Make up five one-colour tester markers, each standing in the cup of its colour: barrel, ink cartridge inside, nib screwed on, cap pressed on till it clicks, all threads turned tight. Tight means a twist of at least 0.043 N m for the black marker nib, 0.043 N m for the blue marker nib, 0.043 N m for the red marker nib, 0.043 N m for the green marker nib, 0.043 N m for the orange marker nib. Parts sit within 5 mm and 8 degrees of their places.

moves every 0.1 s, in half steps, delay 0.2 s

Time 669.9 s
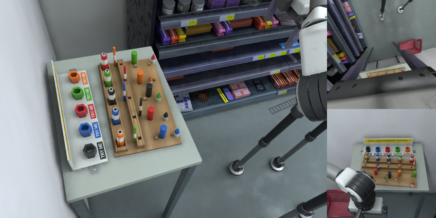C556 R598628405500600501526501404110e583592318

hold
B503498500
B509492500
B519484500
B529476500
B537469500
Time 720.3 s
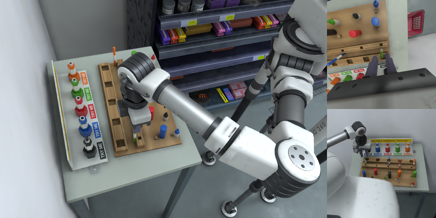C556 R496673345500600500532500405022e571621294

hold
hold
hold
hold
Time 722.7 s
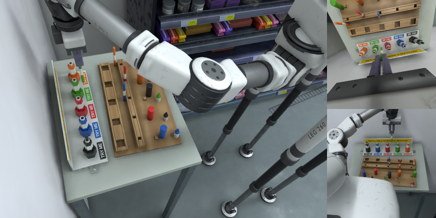C556 R450646383501600500531500405007e524607340

R488524504
R497512500
hold
hold
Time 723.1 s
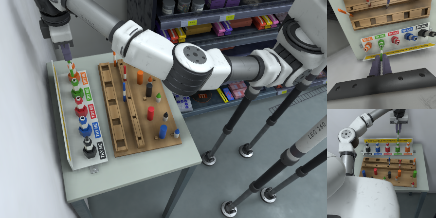C556 R444650387500600500532500405007e522609343

hold
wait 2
R502506501
R506512502
R504518501
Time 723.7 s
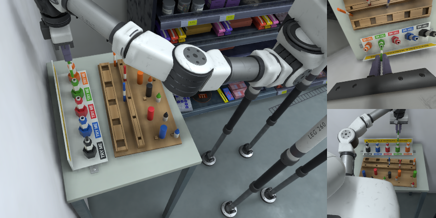C556 R445650387500600500532500405007e522609343

R502520501
R500526500
R500534500
R500552500
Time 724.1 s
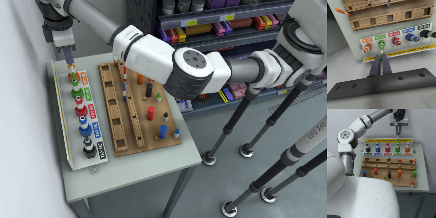C556 R445654388500600500532500405007e522611342

R500568500
R500570500
R500558500
R500542500
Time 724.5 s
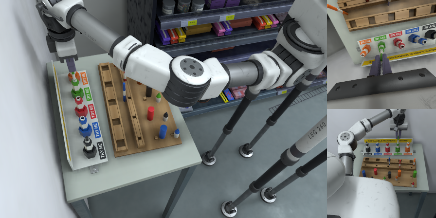C556 R445666388500600500532500405007e522617339

R500526500
R500512500
hold
hold
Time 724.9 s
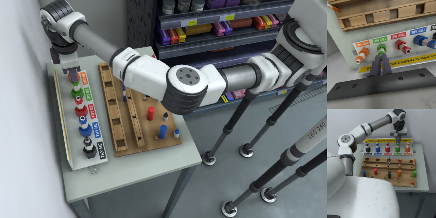C556 R445674388500600500531500405007e521621339

hold
R500500500500500500515
hold
hold
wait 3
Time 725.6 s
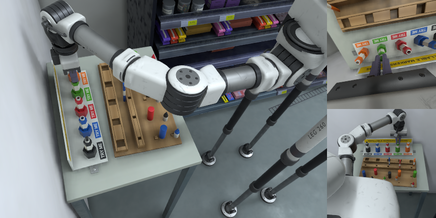C556 R445674388500600500532500405018e521621339

hold
hold
hold
hold
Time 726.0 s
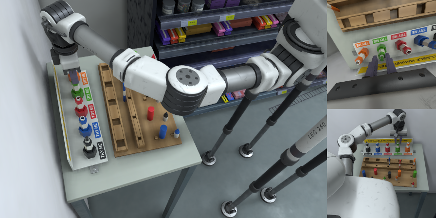C556 R445674388500600500532500405022e521621339

hold
R502486501
R504470505
R513452519
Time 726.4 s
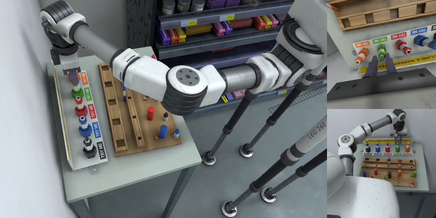C556 R445674388500600500532500405022e521620339

R526440536
R540446555
R549460569
R555480578
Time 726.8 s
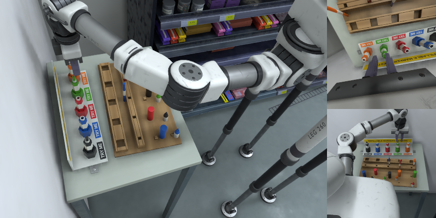C556 R449663393500600500532500405022e522614340

R557494579
R557508582
R556516581500500500500
R553528574
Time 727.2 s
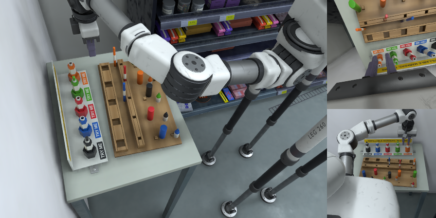C556 R461660409500600500532500405022e521612343

R547538565
R532540545
R517536524
R507524507
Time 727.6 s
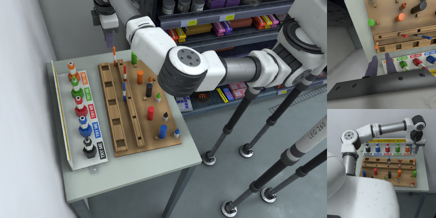C556 R472666424500600500531500405022e519614347

R502512501
R498504499
hold
hold
